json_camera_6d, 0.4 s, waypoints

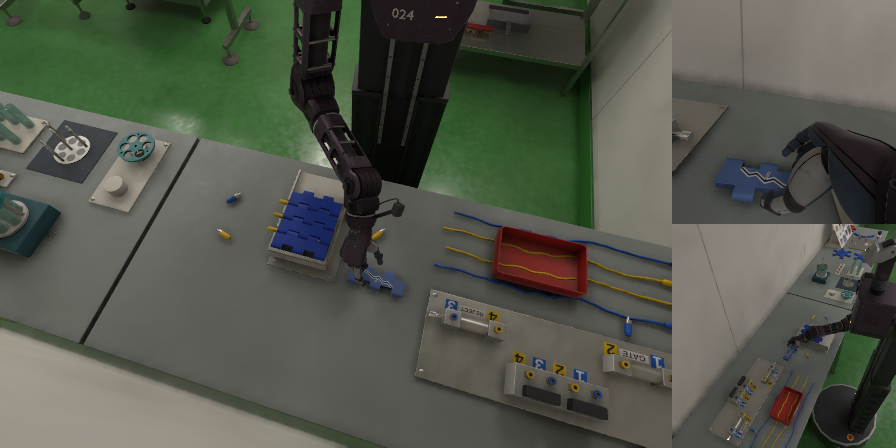R 80 106 802, 42 64 64, -58 73 -35, 33, tips 13 8 105, 13 71 105, 5 36 62, -8 34 56, -18 33 50. Base. Camera 808, -2 -44 -90
{"arm": {"position": [0.080, 0.106, 0.802], "rotation": [0.695, 0.225, -0.683, -0.583, 0.733, -0.351], "gripper": 0.033, "thumb": [0.013, 0.008, 0.105], "index": [0.013, 0.071, 0.105], "middle": [0.005, 0.036, 0.062], "ring": [-0.008, 0.034, 0.056], "little": [-0.018, 0.033, 0.050]}, "base": [0.000, 0.000, 0.000]}

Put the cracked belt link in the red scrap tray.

{"arm": {"position": [0.079, 0.114, 0.818], "rotation": [0.693, 0.231, -0.683, -0.586, 0.732, -0.347], "gripper": 0.033, "thumb": [0.013, 0.008, 0.105], "index": [0.013, 0.070, 0.105], "middle": [0.005, 0.036, 0.062], "ring": [-0.008, 0.034, 0.055], "little": [-0.018, 0.033, 0.049]}, "base": [0.000, 0.000, 0.000]}
